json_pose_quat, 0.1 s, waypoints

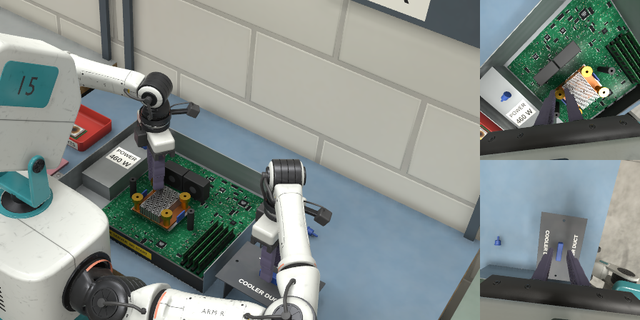R 378 -356 81, 0 0 -100, -100 -3 0, 35. L 453 17 52, 0 0 -100, -53 -85 0, 23. Base. Camera -529 -819 1265, 64 40 -66, 58 -81 7
{"right": {"position": [0.378, -0.356, 0.081], "rotation": [0.001, 0.717, -0.698, 0.001], "gripper": 0.035}, "left": {"position": [0.453, 0.017, 0.052], "rotation": [0.002, 0.962, -0.273, 0.001], "gripper": 0.023}, "base": [0.000, 0.000, 0.000]}

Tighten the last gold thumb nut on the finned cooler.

{"right": {"position": [0.378, -0.357, 0.081], "rotation": [0.001, 0.717, -0.697, 0.001]}, "left": {"position": [0.453, 0.017, 0.051], "rotation": [0.002, 0.919, -0.395, 0.001], "gripper": 0.000}}
